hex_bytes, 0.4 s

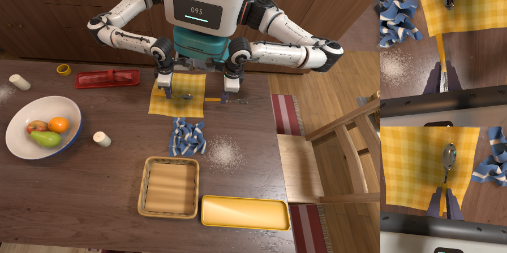R -87 686 491, 0 100 0, -9 0 -100, 14. L 156 642 437, 0 100 1, 6 -1 100, 15. Base. Camera 754, 2 90 43, 100 -2 0

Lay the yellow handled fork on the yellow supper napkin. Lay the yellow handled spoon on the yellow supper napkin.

8028048458008007F1EE7801805801800800800ED3800800800
